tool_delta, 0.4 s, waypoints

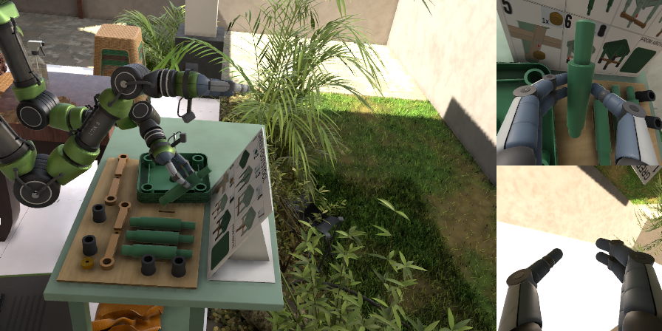R 15 464 1007, 86 20 46, -50 40 76, 49, tips 0 -34 146, 12 33 147, -12 33 147. L -95 831 1120, 67 71 -22, -7 -24 -97, 28, tips 0 23 144, 12 -22 146, -12 -22 146. Base. Camera 950, 6 56 83, 99 -10 0

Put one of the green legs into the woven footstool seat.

R500500500500500500501t500500500i500500500m500500500 L555470470514570505485t500470486i500524490m500524490 B500500500
